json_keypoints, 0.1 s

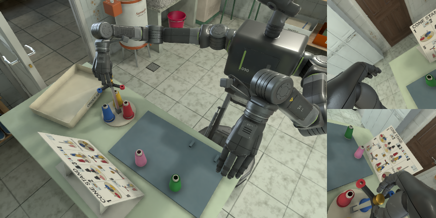R 482 -545 247, -1 0 -100, 87 50 -1, 28, tips 15 25 124, 24 69 126, 6 68 125, -10 40 65, -22 40 59. L 603 71 380, 0 0 -100, -100 0 0, 96, tips 15 12 123, 21 -106 124, 4 -106 125, -13 -107 122, -28 -104 102. Camera 938 78 941, -51 -36 -78, -56 83 -1
{"right": {"points": [482.6, -545.7, 367.1, 460.7, -557.4, 247.2, 502.6, -533.2, 247.0], "thumb": [14.6, 25.0, 124.2], "index": [23.8, 68.8, 125.8], "middle": [6.2, 68.0, 124.9], "ring": [-10.0, 40.2, 65.4], "little": [-21.8, 39.6, 59.3]}, "left": {"points": [603.3, 70.4, 500.0, 544.9, 70.6, 380.2, 660.8, 70.9, 379.8], "thumb": [15.1, 12.0, 123.1], "index": [21.1, -105.7, 124.2], "middle": [4.0, -106.2, 125.3], "ring": [-12.5, -106.9, 121.5], "little": [-28.1, -104.4, 102.2]}}

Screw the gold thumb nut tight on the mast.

{"right": {"points": [483.0, -545.5, 366.3, 468.9, -565.3, 246.4, 496.9, -525.9, 246.3], "thumb": [14.9, 24.6, 124.2], "index": [23.8, 68.8, 125.7], "ring": [-10.1, 40.2, 65.6], "little": [-21.5, 39.7, 58.6]}, "left": {"points": [603.7, 70.7, 499.8, 545.2, 70.8, 380.1, 661.2, 71.0, 379.6]}}
